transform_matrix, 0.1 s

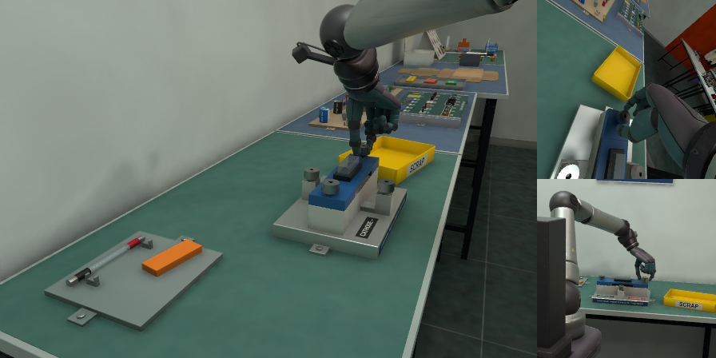R 600 -124 103, 0 0 -100, -6 -100 0, 18, tips 15 24 124, 15 70 125, 7 43 74, -10 40 66, -22 39 59. Camera 269 613 346, 56 -75 -36, -80 -60 0
matrix: 0.998 -0.059 -0.001 0.600 -0.059 -0.998 -0.003 -0.124 -0.001 0.003 -1.000 0.103; gripper: 0.018; thumb: 0.015 0.024 0.124; index: 0.015 0.070 0.125; middle: 0.007 0.043 0.074; ring: -0.010 0.040 0.066; little: -0.022 0.039 0.059

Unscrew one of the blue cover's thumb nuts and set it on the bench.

matrix: 0.998 -0.067 -0.003 0.599 -0.067 -0.998 -0.003 -0.124 -0.003 0.003 -1.000 0.103; thumb: 0.014 0.023 0.124; index: 0.015 0.071 0.125; ring: -0.010 0.041 0.065; little: -0.021 0.039 0.059
